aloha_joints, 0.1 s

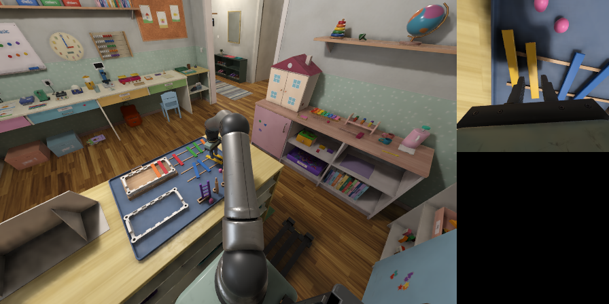R joints 41 55 18 72 -18 56 -35, 594 -325 55, 0 0 -100, -27 96 0, 30. Torso joints 564. Base. Camera -6 94 733, 55 -50 -67, -67 -74 0
[0.714, 0.963, 0.322, 1.258, -0.320, 0.973, -0.615, 0.27, 0.564, 0.000, 0.000, 0.000]

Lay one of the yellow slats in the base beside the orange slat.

[0.712, 0.967, 0.320, 1.260, -0.321, 0.967, -0.613, 0.27, 0.564, 0.000, 0.000, 0.000]
